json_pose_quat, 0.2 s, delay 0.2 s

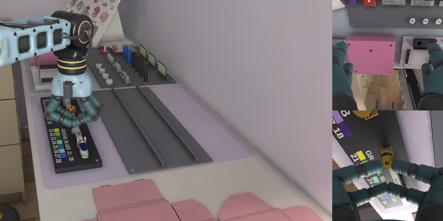R 360 -305 813, 0 0 -100, 93 -37 0, 9, tips 19 -13 108, 19 12 109, -19 5 107, -19 -5 107. L 498 247 1023, 0 0 -100, 0 -100 0, 112, tips 19 66 131, 19 -66 131, -19 -66 131, -19 66 131. Base. Camera 243 -1046 1216, 38 82 -43, 92 -38 8
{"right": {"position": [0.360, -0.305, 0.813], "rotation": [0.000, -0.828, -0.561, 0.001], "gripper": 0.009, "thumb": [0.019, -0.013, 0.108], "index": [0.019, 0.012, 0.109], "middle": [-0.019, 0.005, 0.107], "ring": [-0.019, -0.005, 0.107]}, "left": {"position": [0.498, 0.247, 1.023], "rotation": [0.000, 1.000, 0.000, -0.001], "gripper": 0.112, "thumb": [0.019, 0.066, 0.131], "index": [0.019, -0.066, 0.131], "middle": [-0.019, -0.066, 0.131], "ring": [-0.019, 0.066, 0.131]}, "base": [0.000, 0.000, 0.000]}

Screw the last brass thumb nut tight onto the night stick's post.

{"right": {"position": [0.354, -0.302, 0.812], "rotation": [-0.001, -0.907, -0.422, 0.001], "gripper": 0.000, "thumb": [0.019, -0.003, 0.101], "index": [0.019, -0.003, 0.097], "middle": [-0.019, -0.007, 0.097], "ring": [-0.019, 0.007, 0.097]}}
